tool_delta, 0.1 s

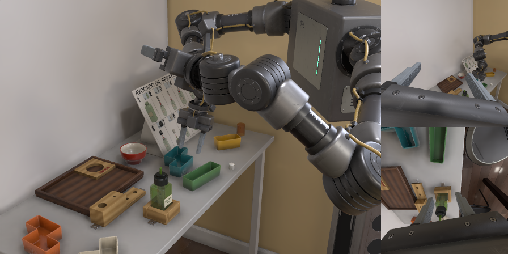R 2 694 1406, -20 97 -15, 92 13 -37, 52. L -41 272 974, -47 7 88, 82 41 40, 110. Camera 1646, 0 40 91, 100 -1 0

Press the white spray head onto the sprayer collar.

R554523501509496460496 L500500500
